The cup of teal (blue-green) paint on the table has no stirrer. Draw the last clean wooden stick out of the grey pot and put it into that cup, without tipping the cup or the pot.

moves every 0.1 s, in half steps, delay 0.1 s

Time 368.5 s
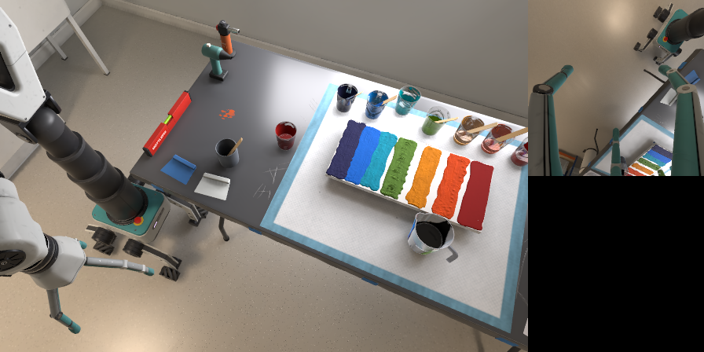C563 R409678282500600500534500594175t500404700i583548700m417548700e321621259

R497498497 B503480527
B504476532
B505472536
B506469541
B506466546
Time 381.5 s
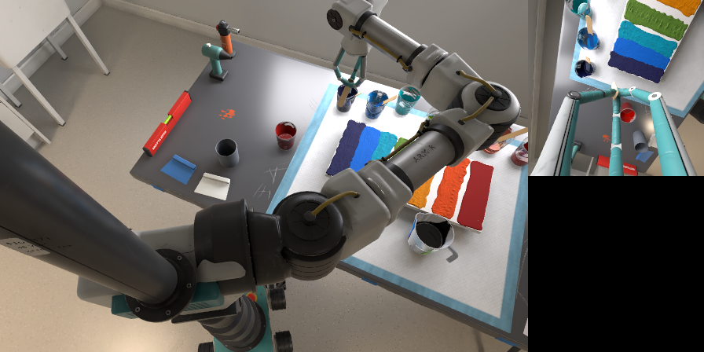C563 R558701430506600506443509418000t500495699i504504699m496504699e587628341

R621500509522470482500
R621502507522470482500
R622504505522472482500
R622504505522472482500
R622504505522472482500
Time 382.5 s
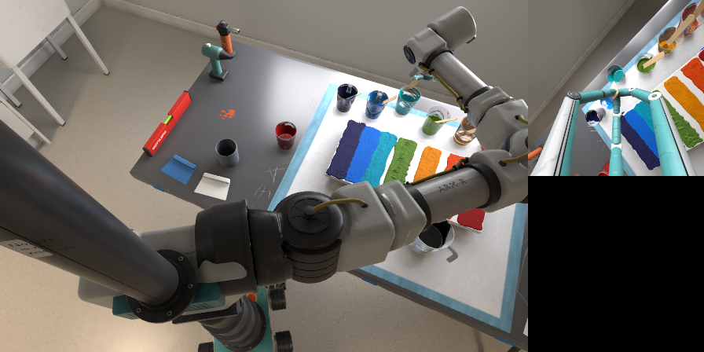C563 R615703437520589541489544411000t500495699i504504699m496504699e600628315

R536500501
hold
hold
hold
hold
R497496497
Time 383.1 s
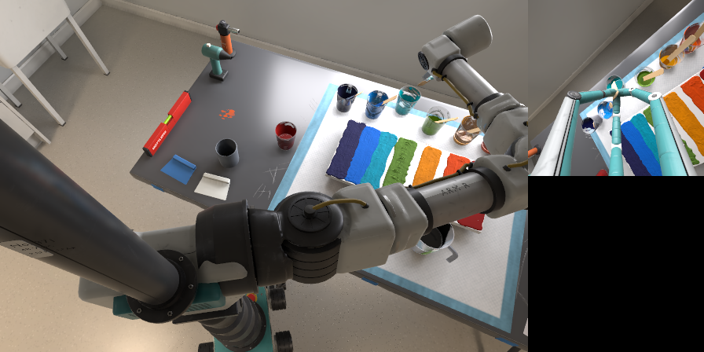C563 R622704438521586546495548412000t500495699i504504699m496504699e601628312

hold
R494496498
hold
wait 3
R498508499502500501500
R497524503
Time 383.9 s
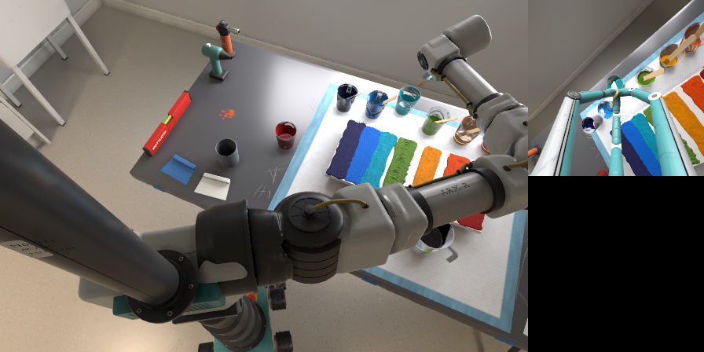C563 R621704438521586546495548412000t500495699i504504699m496504699e601628312

R495550509502500501500e494506521
R492568514504498501500
R492576516
R494580515
R497578514502500501500
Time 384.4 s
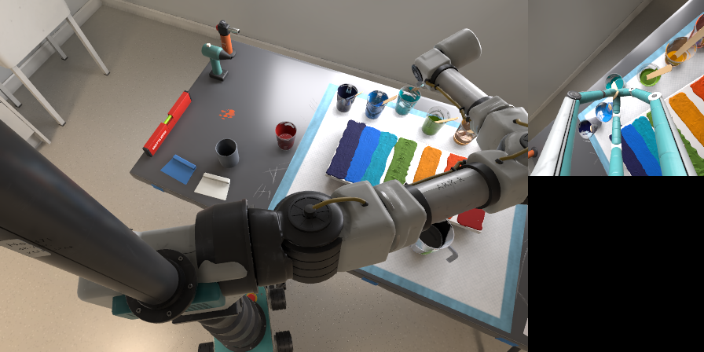C563 R621715441519586547495549413000t500495699i504504699m496504699e599630316

R496578516
R496572516
R497568514
R498560512
R498550510
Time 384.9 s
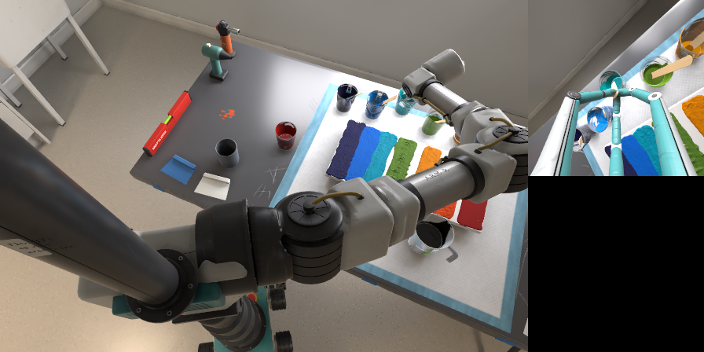C563 R621733445519586548495549413000t500495699i504504699m496504699e596636324

R498534506
R497518501
R499506497
hold
hold
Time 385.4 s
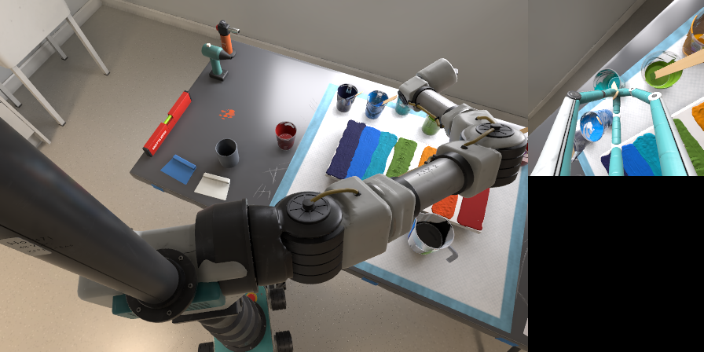C563 R621741447519586548495550413000t500495699i504504699m496504699e593640328

hold
Rt500508497i491494496m510494496
Rt500501500i500500501m500500501
Rt500499500i501500500m499500500
Rt500499499i501500499m499500499
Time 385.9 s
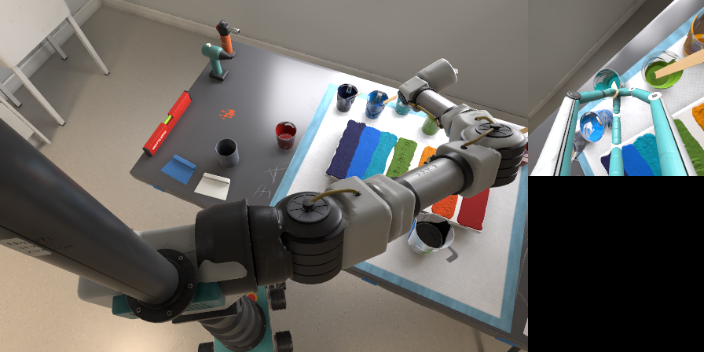C563 R621741447519586548495550413000t500494699i505505700m495505700e593640328

Rt500498499i501500499m498500499
Rt500498500i502501500m498501500
Rt500491500i508504500m492504500
Rt500487500i513506500m488506500
Rt500486500i514507500m487507500
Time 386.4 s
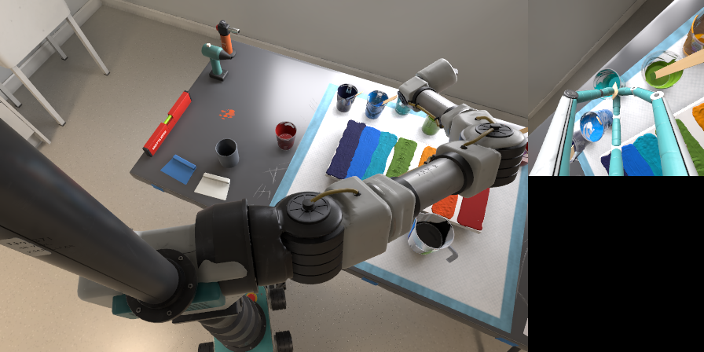C563 R621741447519586548495550413010t500488699i509507699m491507699e593640328

hold
Rm496502500
hold
R496492494
R496482488
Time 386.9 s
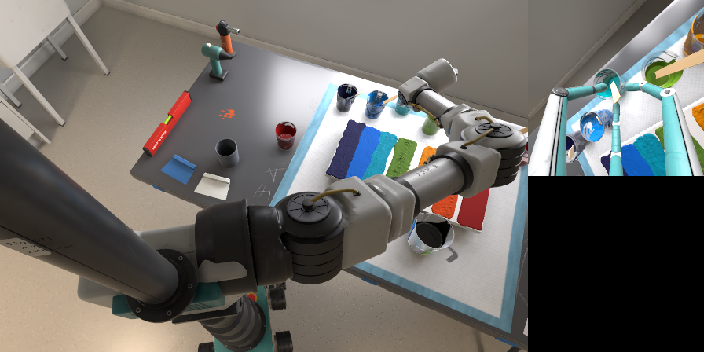C563 R621741447519586548495550413039t500474699i523514699m478513699e593640328

R495462479
R496438464
R495418456
R497402452
R495390456
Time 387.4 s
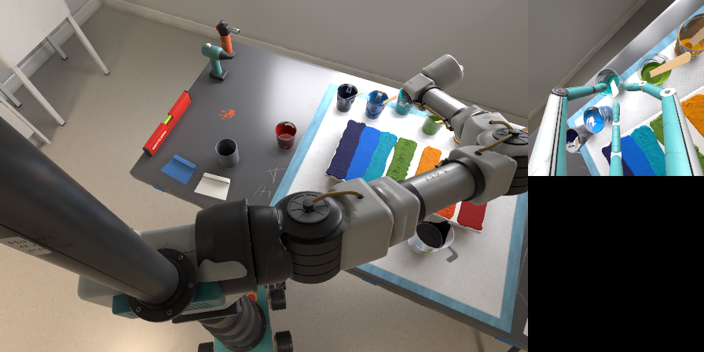C563 R620732442519586548495550413039t500474699i523514699m478513699e597635321

R495386456
R495394462
R495416468
R495446479
R497472490
